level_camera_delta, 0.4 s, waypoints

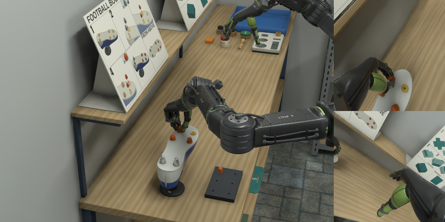R 273 713 1780, 0 100 0, -92 0 39, 96, tips 15 -12 123, 21 106 124, 4 106 125, -13 107 122, -28 104 102. L 44 931 1520, 0 100 -1, 66 0 -75, 9, tips 17 -35 124, 23 -59 125, 6 -59 125, -10 -40 61, -21 -39 55. Base. Camera 1074, 0 49 87, 100 0 0

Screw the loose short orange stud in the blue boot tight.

R500500501 L499500500500572499491t498488496i499505499m500506498r500499496l500499497 B500500500
